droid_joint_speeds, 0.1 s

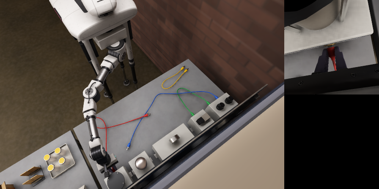R joints 62 90 -87 48 94 -70 -15, 866 -424 56, 38 0 -92, -1 -100 0, 17. Torso joints 621. Base. Camera 1042 -269 1177, -40 22 -89, 55 83 -5

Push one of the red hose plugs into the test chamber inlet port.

[-0.01, 0.00, 0.00, -0.01, 0.00, 0.00, -0.01, 0.74, 0.000, -0.003, 0.001, 0.00]
